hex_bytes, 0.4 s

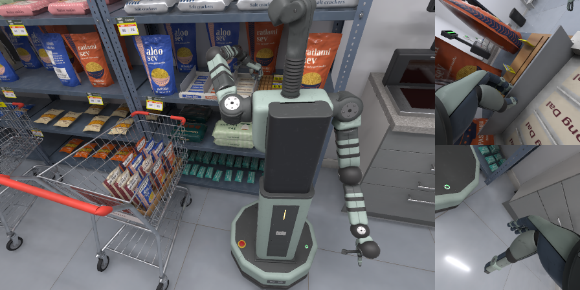R 563 1149 469, 11 97 -20, 37 15 92, 81, tips 13 -10 103, 18 89 104, 3 90 105, -11 90 102. L 181 656 1303, 15 99 8, -96 12 26, 5, tips 12 -30 104, 20 -48 105, 5 -48 105, -8 -36 47. Base. Camera 1631, -5 67 74, 100 8 0

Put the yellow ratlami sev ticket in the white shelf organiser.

8008008008008008000008008008008008008008008008008008008007FD8027E6800800800DA88008008008008008008007ED800800810847800800800
